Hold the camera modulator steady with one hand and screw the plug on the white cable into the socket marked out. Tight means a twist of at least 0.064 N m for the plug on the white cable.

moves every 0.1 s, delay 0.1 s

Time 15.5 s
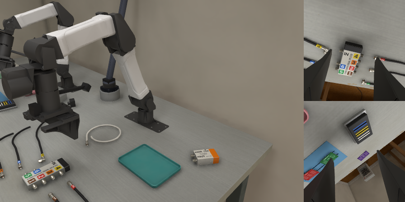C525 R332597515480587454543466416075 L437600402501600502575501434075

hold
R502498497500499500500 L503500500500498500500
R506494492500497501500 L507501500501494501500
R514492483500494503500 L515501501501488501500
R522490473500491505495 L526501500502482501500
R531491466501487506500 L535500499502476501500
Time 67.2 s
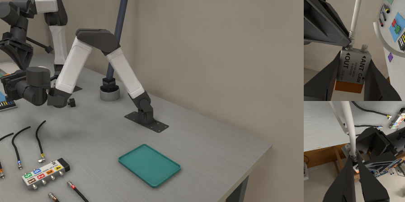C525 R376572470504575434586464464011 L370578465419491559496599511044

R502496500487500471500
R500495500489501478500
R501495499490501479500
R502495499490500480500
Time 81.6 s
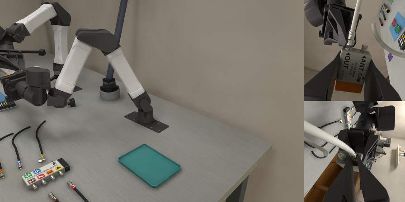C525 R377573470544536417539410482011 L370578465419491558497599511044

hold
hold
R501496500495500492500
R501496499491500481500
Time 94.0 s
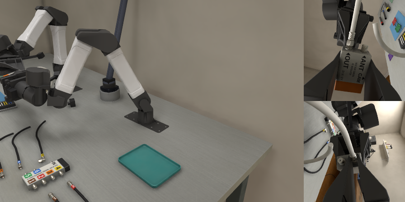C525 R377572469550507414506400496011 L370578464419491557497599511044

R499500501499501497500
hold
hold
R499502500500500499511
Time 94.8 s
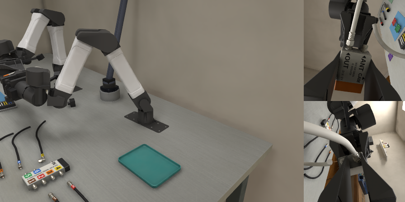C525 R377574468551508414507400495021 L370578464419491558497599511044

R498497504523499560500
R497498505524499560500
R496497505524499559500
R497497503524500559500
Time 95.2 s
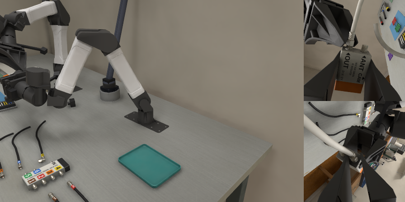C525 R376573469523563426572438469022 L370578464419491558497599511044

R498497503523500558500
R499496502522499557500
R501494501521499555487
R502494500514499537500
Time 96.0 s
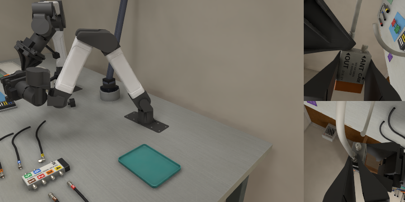C525 R376572470441570459581549467011 L370578465419491558497599511044

R498499502483501461500
R500499501477501446500
R501499501477500444500
R502499500476499444500
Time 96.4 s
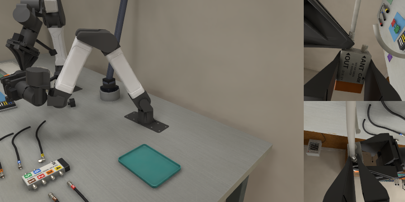C525 R375572470474580446592504461010 L370578465419491559497599511044

R502499500475500443500
R502497498475500442500
R501496498475500444500
R500495499479501453500
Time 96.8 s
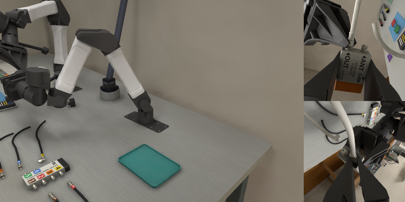C525 R377573469530557423564428472010 L370578465419491558497599511044

R499495500483501463500
R498496500486501468500
R498496500487500471500
R499497502492500481500
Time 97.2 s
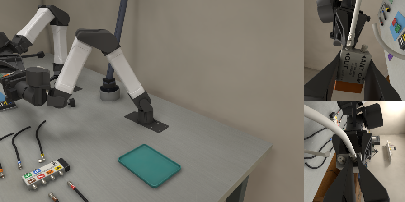C525 R377573469550514414514401493010 L370578464419491558497599511044

R500500500501500502504 L500500500500500500500
hold
hold
hold
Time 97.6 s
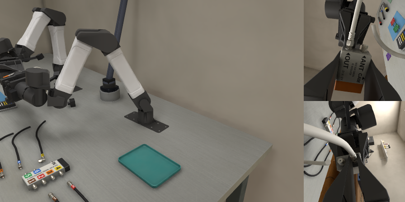C525 R377573469551507414507400496011 L370579464418492557499599512044

hold
R498498499499500495500
R497499498498500490500
R498499497496501486500
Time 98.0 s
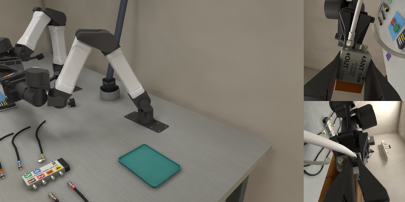C525 R377573469551506414505400496011 L370579464418492557499599512044

R499499498496501486500
R499500499498501490500
R498500499500502494500
hold
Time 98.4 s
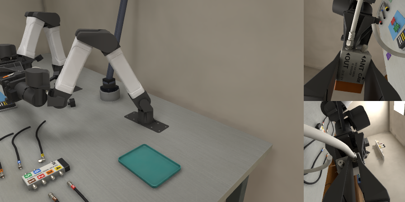C525 R377573468552494415491400502011 L370579464418492557499599512044

hold
hold
R498501498
hold
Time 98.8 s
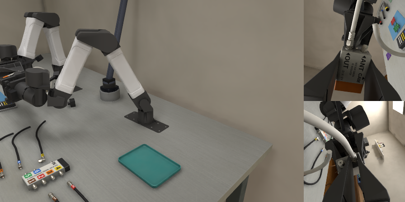C525 R377572468551493415491400502011 L370579464418492557499599512044

hold
hold
hold
hold
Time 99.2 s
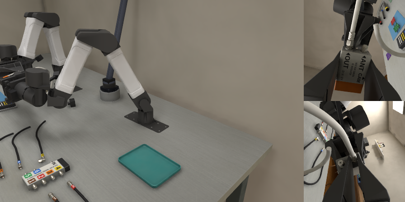C525 R377572468551493415491400502011 L370579464418492557499599512044

hold
hold
hold
hold
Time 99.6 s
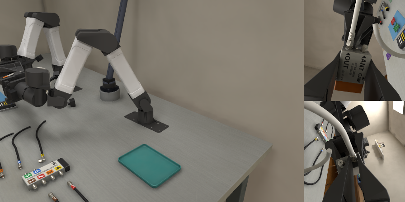C525 R377572468551493415491400502011 L370579464418492557499599512044

hold
hold
hold
hold
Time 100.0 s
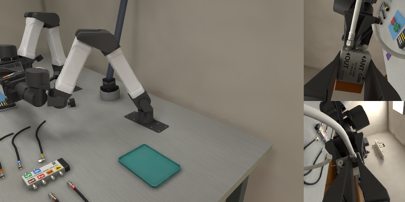C525 R377572468551493415490400502011 L370579464418492557499599512044

hold
hold
hold
hold
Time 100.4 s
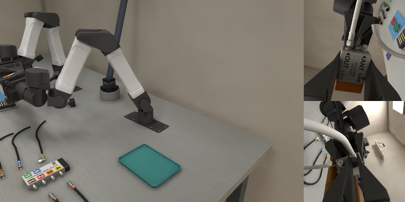C525 R377573468551493415490400502011 L370579464418492557499599512044

hold
hold
hold
hold
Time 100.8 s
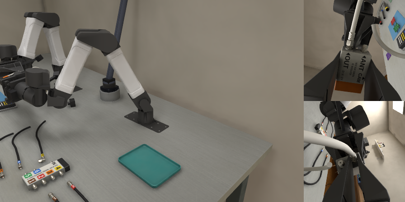C525 R377573468551493415490400502011 L370579464418492557499599512044

hold
hold
hold
hold
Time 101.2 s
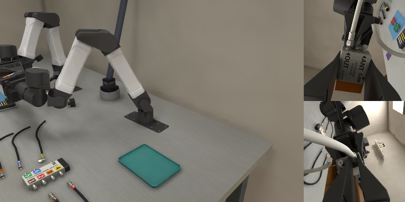C525 R377573468551493415490400502011 L370579464418492557499599512044

hold
hold
hold
R498501498501501498519
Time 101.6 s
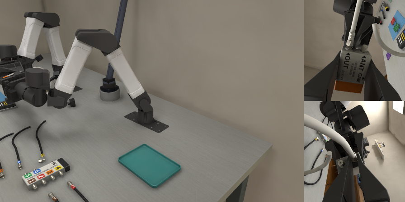C525 R377573468551493415490400502011 L370579464418492557499599512044

hold
hold
hold
R498501499
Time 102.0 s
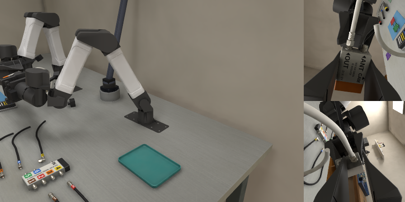C525 R377572468551493415490401502030 L370579464418492557499599512044

R495500503500501500500
R491498509500500501500 L502496501499500502500
R484499517500501502500 L508497498499497501500
R478498523500502504503 L517498495499493499500
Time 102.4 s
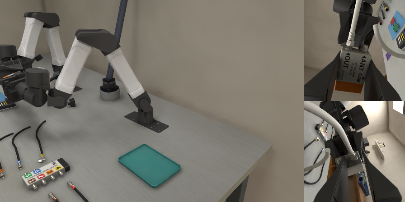C525 R375572470552493415490401502030 L370579463418493557499599512044

R475495525502505508500 L530495491498487498500
R475490524504508514505 L541491486497481498500
R477486523507509520500 L552491484496477497500
R478484524511508524506 L560495482496474495500
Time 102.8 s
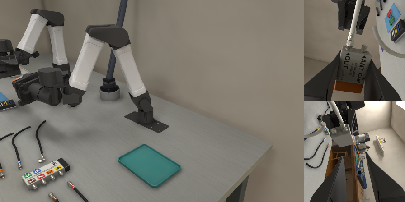C525 R366571478546501411500400499038 L380581461411498545503599510044

R479485528514504525500 L564498482496473493500
R481486531515498524504 L562500481497473491500
R483484531515492521500 L553502476498474490500
R485483528513488518500 L542503468499474489500
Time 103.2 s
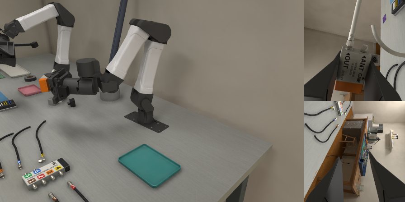C525 R357567488536530412531407481048 L404579454401508511508599506044

R489486522509488513500 L533500459499474489500
R492491515506491508500 L530494454499474489500
R496496508 L531491453499475489500
R496499503502499501503 L537489455499475489500
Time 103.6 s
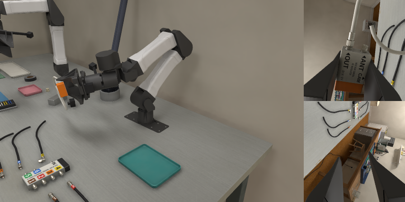C525 R354561497542548423551417476048 L418581440405523477521597510044

L545488458499476490500
L551487463500477490500
R497500500 L556487467502478489500
L557488471503479489500
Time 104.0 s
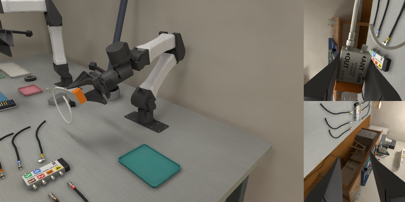C525 R354561498543549424551418475051 L435581424424540449534592522044

L557490475505480488500
L557492479506480488500
L559493481508480488500
L560493486509481488500
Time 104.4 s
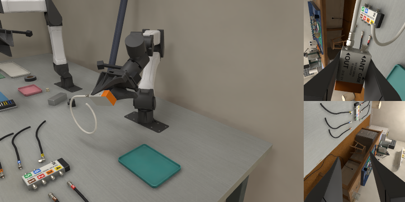C525 R353561498542549424551418475051 L459581414452558434540581542044

L560492492510483489500
L561492498511484490500
L561492504513484492500
L561493510514484493500
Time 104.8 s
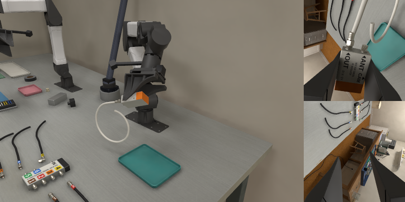C525 R353561498542549424551418475051 L484581411482575437538565566044

L563494517516484493500
L561495524518484494500
L558496530519485496500
L553498531519486498500
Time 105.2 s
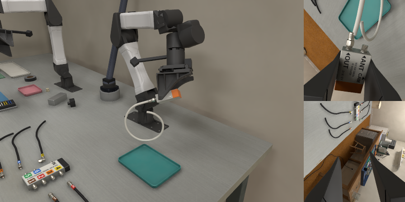C525 R353561498542549424551418475051 L506580418499589454525544586044

L546503524518490502500
L541509512516492505500
L540516499514495508500
L537521488512498510500
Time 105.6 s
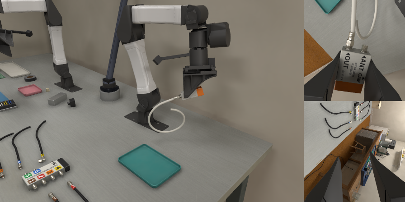C525 R353561498542549424551418475051 L524581427500598478510522597044

L531525479511499512500
L522527474510499511500
L514527471508499510500
L510526470506499508500
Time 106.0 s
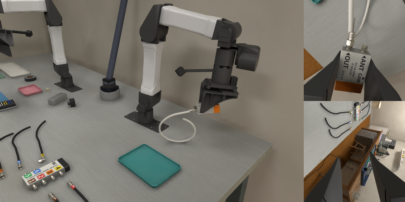C525 R353561498542549424551418475051 L535591421485599493506508599044

L505527470505499506500
L500529471504500506500
L496532477503500505500
L495534483503499504500
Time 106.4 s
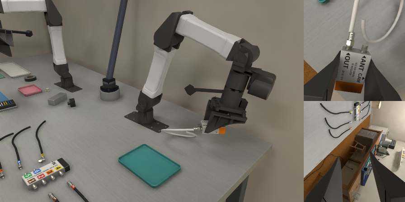C525 R353561498542549424551418475051 L537602411475597501505501600044

L496532489
L496527493
L497517497
hold
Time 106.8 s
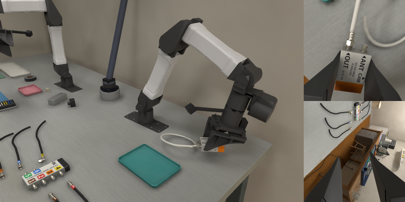C525 R353561498542549424551418475051 L537613406473596503505499600044

L496503499
hold
L497503500
L497508499
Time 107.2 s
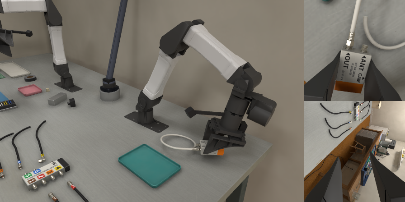C525 R353561498542549424551418475051 L537615406473596503505499600044

L496514498
L496515499
L497513500
L497510500500500502500
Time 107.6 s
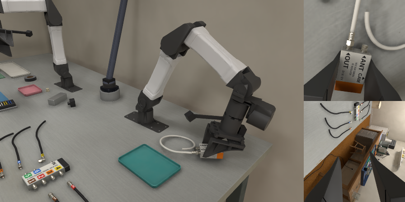C525 R353561498542549424551418475051 L537619406473596503505498600044

L496509500
L496507500
L497506499
hold
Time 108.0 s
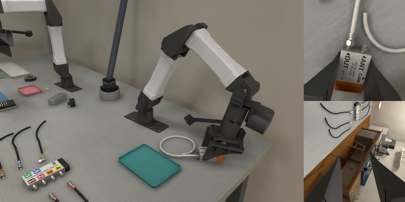C525 R353561498542549424551418475051 L537621406473596503505499600044

hold
hold
hold
hold
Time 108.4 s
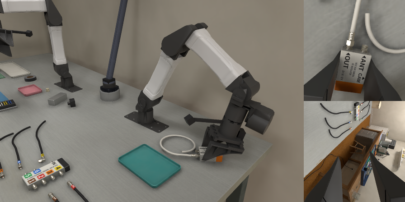C525 R353561498542549424551418475051 L537621406473596503505499600044

hold
hold
hold
hold
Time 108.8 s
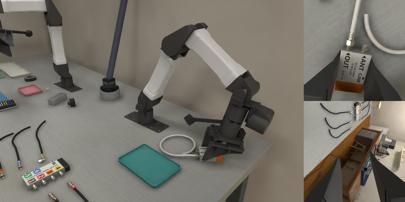C525 R353561498542549424551418475051 L537621406473596503505499600044

L496503499
L496501499500500502531
hold
L497501500
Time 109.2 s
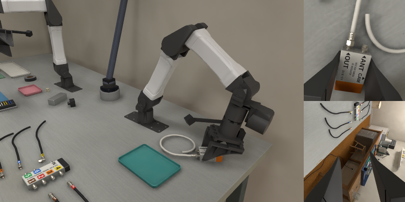C525 R353561498542549424551418475051 L536621406473596503505499600057

L497501500
L497499500
L499489499499501500500
L502477499498501499500
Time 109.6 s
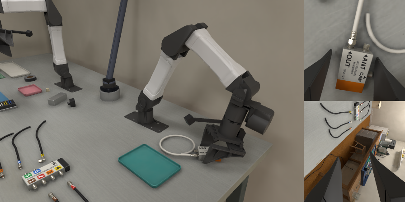C525 R353561498542549424551418475051 L536621406472596503505499600075

L505465499496501497500
L506457499495501496500
L509451499494500494500
L512449498492500492500
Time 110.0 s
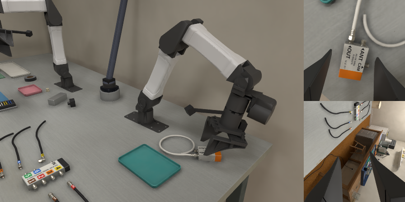C525 R353561498542549424551418475051 L537611406474597501506500600075

L510455500492500492500
L507464502494500494500
L503477502496500497500
hold
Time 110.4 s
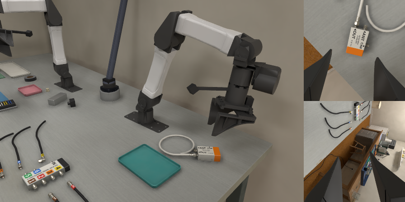C525 R353561498542549424551418475051 L541596406483598494506508600075

hold
hold
hold
hold
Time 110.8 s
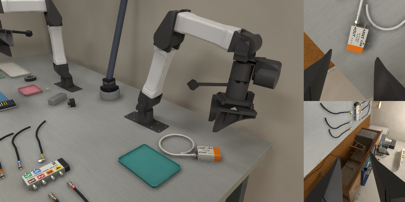C525 R353561498542549424551418475051 L541594406483598493506508599075

hold
hold
hold
hold
